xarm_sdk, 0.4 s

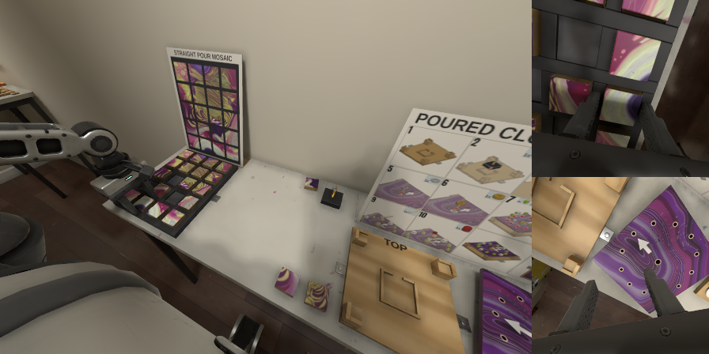R 296 -324 131, 0 0 -100, 69 -72 0, 58. L 253 490 28, 0 0 -100, -100 1 0, 51. Base. Head 25 44. Camera 114 35 434, 65 30 -69, 42 -91 0
right.set_servo_cartesian([296.5, -324.3, 131.3, -179.9, -0.2, 43.8])
right.set_gripper_position(446)
left.set_servo_cartesian([253.4, 490.1, 27.8, 180.0, -0.1, -90.8])
left.set_gripper_position(392)
base.move(0.0, 0.0, 0.0)
head.move(25.0, 43.9)

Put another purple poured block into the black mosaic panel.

right.set_servo_cartesian([296.5, -324.2, 131.3, -179.8, -0.1, 43.9])
left.set_servo_cartesian([253.5, 490.2, 35.6, 180.0, 0.0, -90.8])
left.set_gripper_position(431)
head.move(24.9, 43.9)
